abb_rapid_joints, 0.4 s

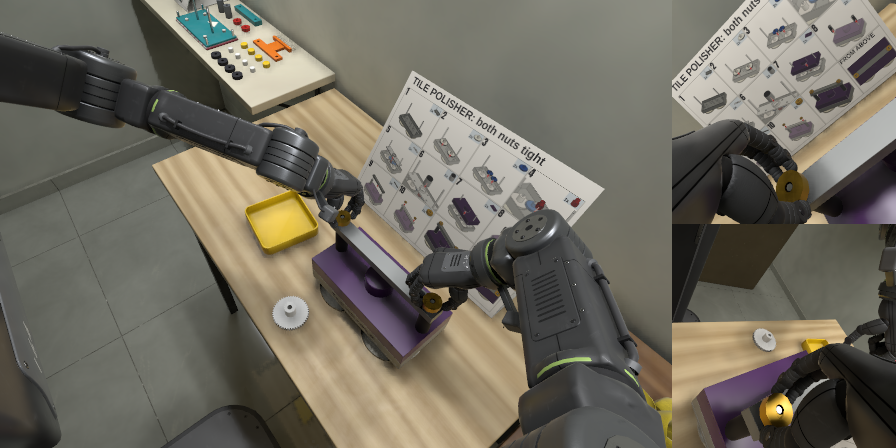R joints 59 25 -82 59 106 -71 -97, 506 -100 171, 2 -1 -100, -50 87 -2, 26, tips 12 20 104, 21 59 106, 5 59 105, -8 36 47, -18 35 43. L joints 38 34 -70 101 14 -72 72, 497 113 171, -4 0 -100, -100 -7 4, 26, tips 15 -20 104, 21 -58 106, 5 -59 105, -8 -35 47, -18 -35 43. Torso joints 942. Base. Camera 213 -239 724, 38 49 -79, 80 -60 0
T_ROB_R: MoveAbsJ [58.8,24.8,-81.7,58.9,105.9,-70.7,-97.1], vmax, fine, tool0;
T_ROB_R: g_MoveTo 26.1;
T_ROB_R: Set_thumb [12.3,20.4,104.2];
T_ROB_R: Set_index [20.7,59.2,105.8];
T_ROB_R: Set_middle [5.4,59.0,105.2];
T_ROB_R: Set_ring [-8.4,35.7,47.0];
T_ROB_R: Set_little [-18.2,34.6,42.9];
T_ROB_L: MoveAbsJ [38.0,34.3,-70.4,101.1,13.7,-72.3,71.7], vmax, fine, tool0;
T_ROB_L: g_MoveTo 25.8;
T_ROB_L: Set_thumb [14.5,-19.8,104.5];
T_ROB_L: Set_index [20.9,-58.0,105.9];
T_ROB_L: Set_middle [4.7,-58.6,105.4];
T_ROB_L: Set_ring [-7.8,-35.1,47.3];
T_ROB_L: Set_little [-18.3,-34.7,42.9];
Set_torso [942.1];
Set_base [0.0,0.0,0.0];

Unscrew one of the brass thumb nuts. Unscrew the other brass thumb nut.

T_ROB_R: MoveAbsJ [56.2,39.8,-87.3,86.3,81.1,-35.1,-29.5], vmax, fine, tool0;
T_ROB_R: g_MoveTo 36.7;
T_ROB_R: Set_thumb [12.3,15.9,104.2];
T_ROB_R: Set_index [20.2,64.0,105.8];
T_ROB_R: Set_middle [5.5,64.2,105.3];
T_ROB_R: Set_ring [-8.4,35.2,50.0];
T_ROB_R: Set_little [-18.2,34.1,45.4];
T_ROB_L: MoveAbsJ [52.3,43.1,-84.3,94.1,56.1,-37.3,10.2], vmax, fine, tool0;
T_ROB_L: g_MoveTo 37.5;
T_ROB_L: Set_thumb [14.0,-15.1,104.5];
T_ROB_L: Set_index [20.6,-65.2,105.0];
T_ROB_L: Set_middle [5.2,-65.2,104.5];
T_ROB_L: Set_ring [-8.2,-34.0,50.3];
T_ROB_L: Set_little [-18.3,-34.2,45.4];
Set_base [-0.2,0.0,0.0];
